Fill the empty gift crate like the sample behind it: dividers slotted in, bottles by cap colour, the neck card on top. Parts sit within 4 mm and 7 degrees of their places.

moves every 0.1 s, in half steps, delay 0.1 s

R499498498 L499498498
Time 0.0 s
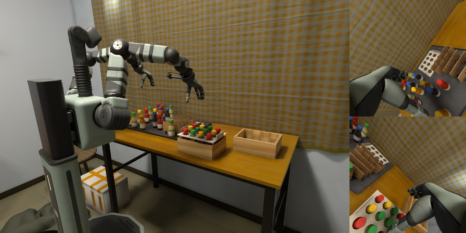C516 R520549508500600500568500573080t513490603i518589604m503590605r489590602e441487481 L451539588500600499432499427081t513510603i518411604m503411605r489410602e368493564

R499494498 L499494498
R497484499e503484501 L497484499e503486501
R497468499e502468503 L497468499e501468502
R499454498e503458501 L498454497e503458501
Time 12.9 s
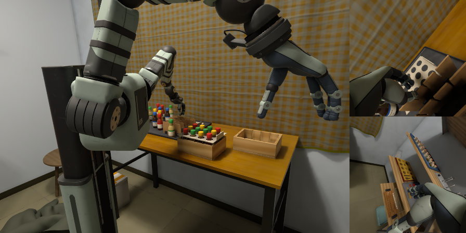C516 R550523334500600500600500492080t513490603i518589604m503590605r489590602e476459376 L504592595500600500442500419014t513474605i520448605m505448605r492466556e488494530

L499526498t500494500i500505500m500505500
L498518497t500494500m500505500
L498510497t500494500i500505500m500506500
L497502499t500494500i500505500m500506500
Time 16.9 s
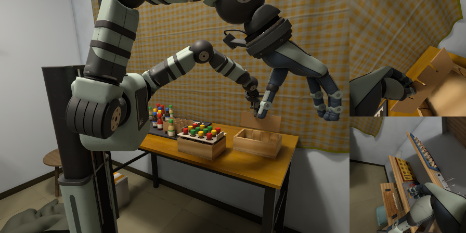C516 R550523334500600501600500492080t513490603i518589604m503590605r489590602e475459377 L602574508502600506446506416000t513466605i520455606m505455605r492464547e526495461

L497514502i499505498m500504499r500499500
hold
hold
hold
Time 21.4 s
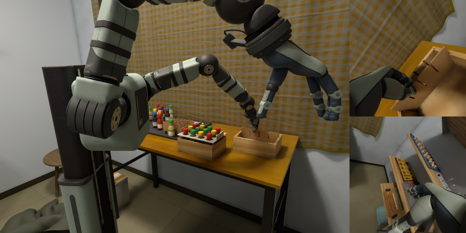C516 R550523334500600500600500492080t513490603i518589604m503590605r489590602e475459377 L602595510504600506441508420000t513466605i520455606m506455606r492463547e531506463

L499510498t500497499i500501499m500501499
Lt500501500i500499500m500499500
L498500501
Lt500501500i500499500m500499500
Lt500501500i500499500m500499500
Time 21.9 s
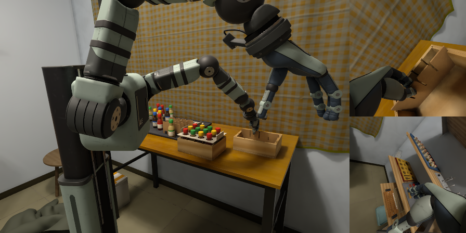C516 R550523334500600500600500492080t513490603i518589604m503590605r489590602e475459377 L602597510504600506441508420002t513468605i520453605m506454606r492463547e532507464

Lt500503500i500497500m500497500
Lt500506500i500494500m500494500r500501502
L497498499i500495500r500502505
Li500497500r500502505
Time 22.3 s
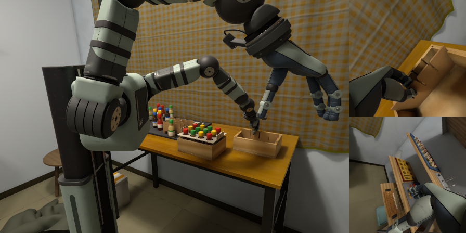C516 R550523334500600500600500492080t513490603i518589604m503590605r489590602e475459377 L602597510504600506441508420010t513472605i520449605m506449606r492464548e532507464

L497494499t500501499r500502505
L497482499r500501504
L496468500e495486491
L486460508m499501499r500500502
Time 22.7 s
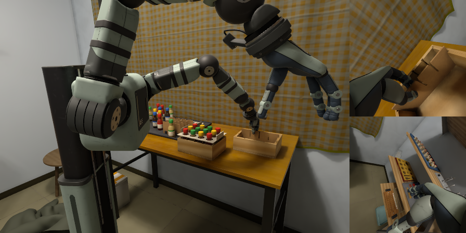C516 R550523334500600500600500492080t513490603i518589604m503590605r489590602e475459377 L602595510504600506441508420014t513473604i520447605m506447606r492466554e531506464

L473458518
L448472537
L426488556
L417494564498498501500
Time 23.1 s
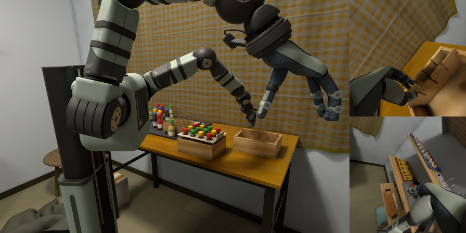C516 R550523334500600501600500492080t513490603i518589604m503590605r489590602e475459377 L593588516504600506441508419013t513474604i520447605m505448605r492466555e527496465

L414494563
L414494563498500501500
L416494562
L415494561499500503500
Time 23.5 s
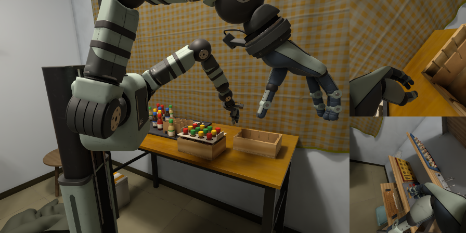C516 R550523334500600500600500492080t513490603i518589604m503590605r489590602e475459377 L575587531504600505442506419013t513474604i520447605m505448605r492466555e523488473

L415496561e484482544
L416496562498500501500e482484549
L416494562498500501500e479484556
L414494563498500501500e475486561
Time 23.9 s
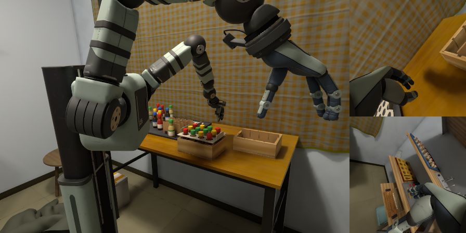C516 R550523334500600500600500492080t513490603i518589604m503590605r489590602e475459377 L556586545503600504442505419013t513474604i520447605m505448605r492466555e519484485

L414494563498500501500
L416494562498500501500
L415494561498498501500
L415494561498498501500
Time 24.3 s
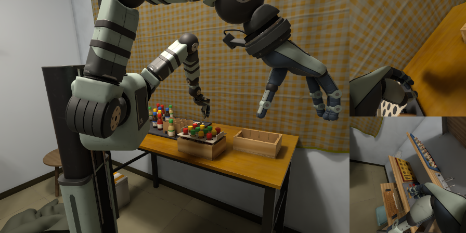C516 R550523334500600500600500492080t513490603i518589604m503590605r489590602e475459377 L537585559502600503442503419013t513474604i520447605m505448605r492466555e511482499

L416494562498500501500
L416494562
L415494561498500501500
L415494561
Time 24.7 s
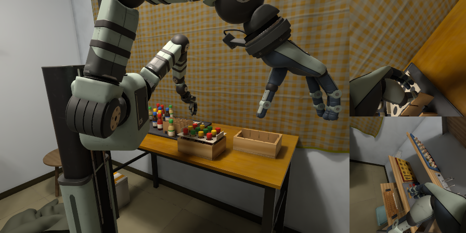C516 R550523334500600500600500492080t513490603i518589604m503590605r489590602e476459376 L519584573501600502442502419013t513474604i520447605m505448605r492466555e501482513

L418496561
L423502556
L435510547498498501500
L460520527
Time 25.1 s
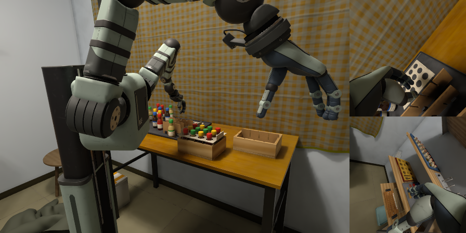C516 R550523334500600500600500492080t513490603i518589604m503590605r489590602e476459376 L501584586500600501442501419013t513474604i520447605m505448605r492466555e491486524

L486526508
L497516499
L499504498
hold
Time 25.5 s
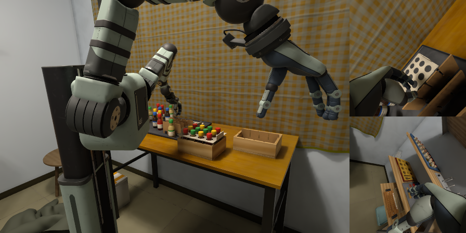C516 R550523334500600500600500492080t513490603i518589604m503590605r489590602e476459376 L498589588500600500442500418013t513474604i520447605m505448605r492466555e490489526

hold
hold
hold
hold
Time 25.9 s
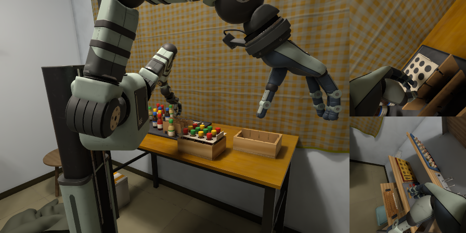C516 R550523334500600500600500492080t513490603i518589604m503590605r489590602e476459376 L498589588500600500442500418013t513474604i520447605m505448605r492466555e490489526

hold
hold
L498498497
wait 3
L501512497500502500500
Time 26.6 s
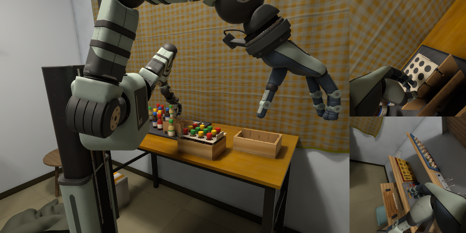C516 R550523334500600500600500492080t513490603i518589604m503590605r489590602e476459376 L498589588500600500442500418013t513474604i520447605m505448605r492466555e490489526

L502526496
L499530498
L499526498t500499500i500502500m500501500
L499522498t500496500i500505500m500504500
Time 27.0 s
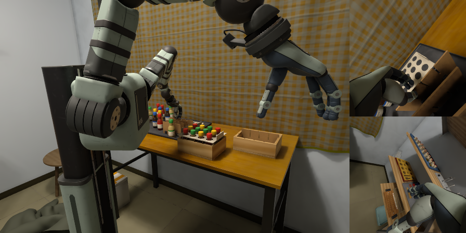C516 R550523334500600500600500492080t513490603i518589604m503590605r489590602e476459376 L499595588500600500442500419013t513473604i520448605m505448605r492466555e490493529

L499516498i500505500
Lt500496500i500506500m500504500
L497500499t500496500i500506500m500504500
Li500506499m500504500
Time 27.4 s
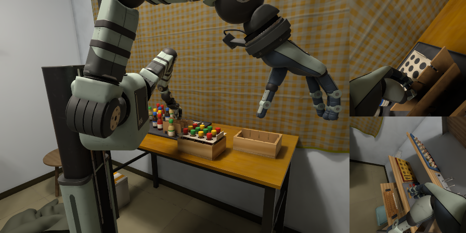C516 R550523334500600500600500492080t513490603i518589604m503590605r489590602e476459376 L499598588500600500442500419003t513469604i520454606m505453605r492466555e490495530

Lt500496500i500504499m500504500
Lt500498499m500500499
Lt501493498i499503499m500501499r500500498
L499496498t501491496i498504498m500502498
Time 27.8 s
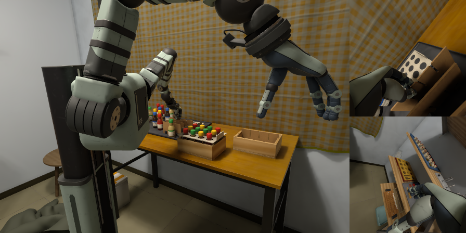C516 R550523334500600500600500492080t513490603i518589604m503590605r489590602e476459376 L499598588500600500442500419000t513468604i520456606m505455605r492466555e490495530

L499492498t501492497r500500497
L498480497i499506498m500503499
L500466496r500500498
L507456489r500500498
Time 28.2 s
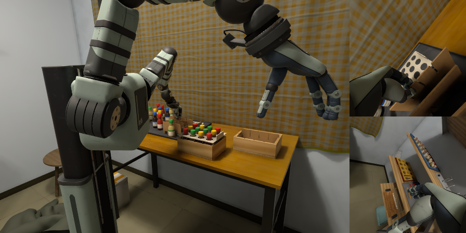C516 R550523334500600500600500492080t513490603i518589604m503590605r489590602e476459376 L499594588500600500442500419000t513468604i521456606m505455605r492466552e491492528

L519454480
L542464460t500492498r500500498
L564474438502500499500
L573478430t501492497r500499498
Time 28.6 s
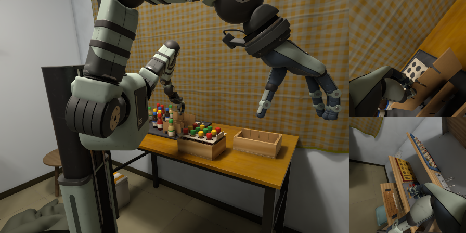C516 R550523334500600500600500492080t513490603i518589604m503590605r489590602e476459376 L508586580500600501442501419000t512468604i521457605m505455605r492466550e496484519

L575480429
L575480429
L573480430502498499500r500499499
L573480430
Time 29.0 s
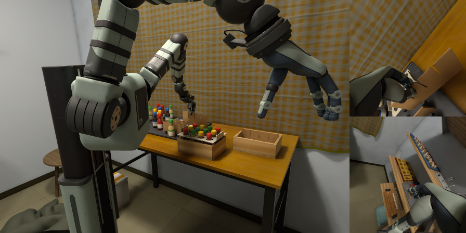C516 R550523334500600500600500492080t513490603i518589604m503590605r489590602e476459377 L525582564501600502442502418000t513468604i521457605m505455605r492465548e506479503

L572480429
L575478429i498504499r500499499
L573478430
L573480430502500499500
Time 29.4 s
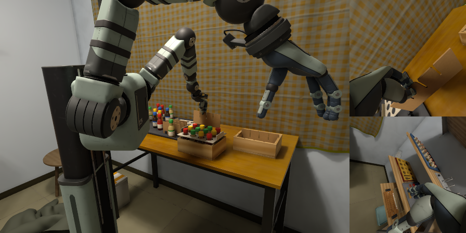C516 R550523334500600500600500492080t513490603i518589604m503590605r489590602e476459377 L542578549501600502443502418000t513468604i520457606m505455605r492464547e512477486

L573480430
L574480432502498499500
L576478431
L573480430
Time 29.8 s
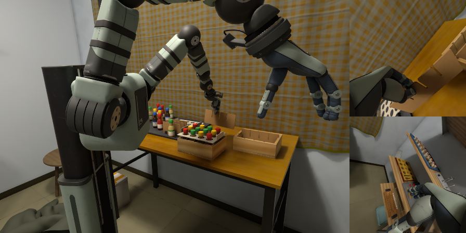C516 R550523334500600500600500492080t513490603i518589604m503590605r489590602e475459377 L559574533501600503444503418000t513468604i520457606m505455605r492464547e515477470

L573480430502500499500
L574480432
L574480432e510522453
L574480432
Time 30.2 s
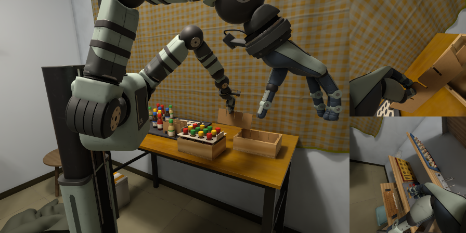C516 R550523334500600500600500492080t513490603i518589604m503590605r489590602e475459377 L576570518501600504444504417000t513468604i520457606m505455605r492464547e516481458

L574480432502498499500
L572480436
L565488440
L543506459
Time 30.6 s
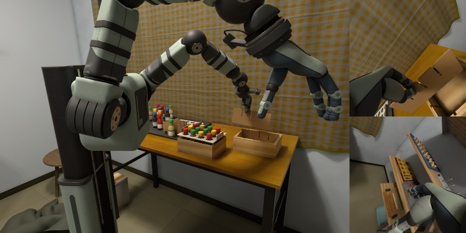C516 R550523334500600500600500492080t513490603i518589604m503590605r489590602e475459377 L591566505502600505445505417000t513468604i520457606m505455605r492464547e518484453

L520524482
L506530494
L500524500
L497512502
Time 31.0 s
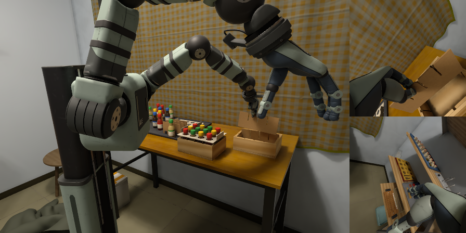C516 R550523334500600500600500492080t513490603i518589604m503590605r489590602e475459377 L596572501501600505444505417000t513468604i520457606m505455605r492464547e521490452

L496504500t502492498i499505498m500504498
hold
hold
L498498501
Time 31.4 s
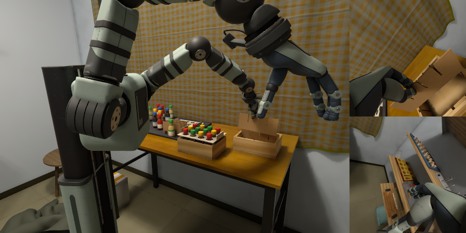C516 R550523334500600501600500492080t513490603i518589604m503590605r489590602e475459377 L595573501502600505444505417000t513468604i520457606m506455605r492464547e522490452

hold
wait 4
L498498504
hold
hold
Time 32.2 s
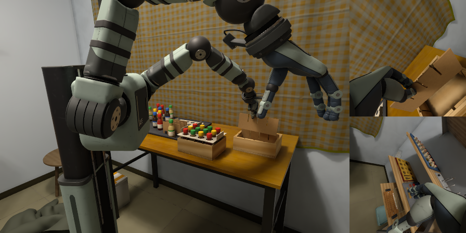C516 R550523334500600500600500492080t513490603i518589604m503590605r489590602e475459377 L595572501502600505444505417000t513468604i520457606m506455605r492464547e522490452

hold
L499510498503496498500
L499520498509494495500
L499524498508492493500e509522492
L499520498508492493500e509516499
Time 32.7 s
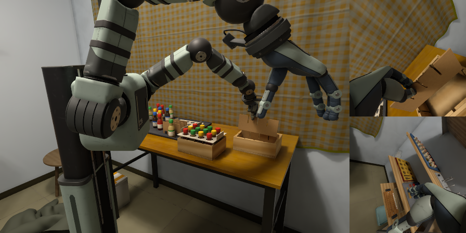C516 R550523334500600500600500492080t513490603i518589604m503590605r489590602e475459377 L596575501504600509447510416000t513468604i520457606m506455605r492464547e523493450

L497512499e506512499
hold
hold
hold
